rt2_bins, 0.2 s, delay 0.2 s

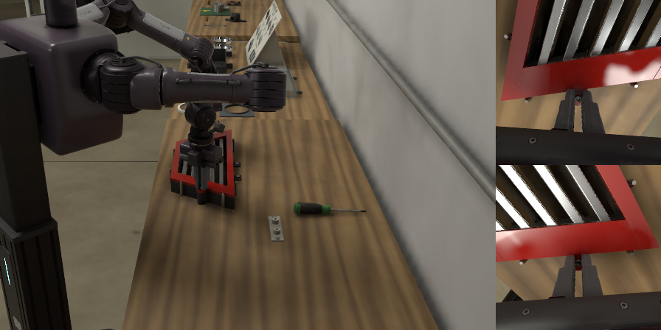R 345 -143 59, 0 0 -100, 34 -94 0, 8. L 591 147 59, 1 0 -100, -91 42 -1, 8. Base. Camera -546 -1275 845, 61 65 -45, 74 -68 2

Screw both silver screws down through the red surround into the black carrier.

0 128 128 128 128 128 126 201 128 128 128 128 128 126 202 128 128 128
